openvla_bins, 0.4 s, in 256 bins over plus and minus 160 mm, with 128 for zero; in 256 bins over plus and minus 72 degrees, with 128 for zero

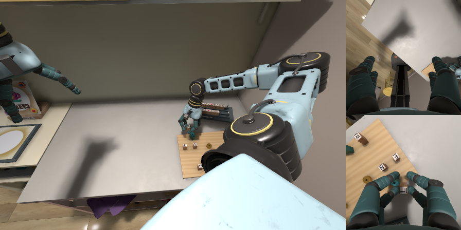R 76 65 683, -15 82 56, -86 -39 33, 13, tips 19 -15 131, 19 14 131, -19 16 132, -19 -16 132. L -319 -40 344, 0 65 76, 68 -56 48, 112, tips 19 66 131, 19 -66 131, -19 -66 131, -19 66 131. Base. Camera 1460, 0 -65 -76

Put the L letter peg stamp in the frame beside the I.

158 116 139 128 108 104 31 128 128 128 128 128 128 128 127 128 128 128 128 128 128 128 128 128 128 255 128 128 128 128 128 128 128 128 128 128 128 128 128 128 128
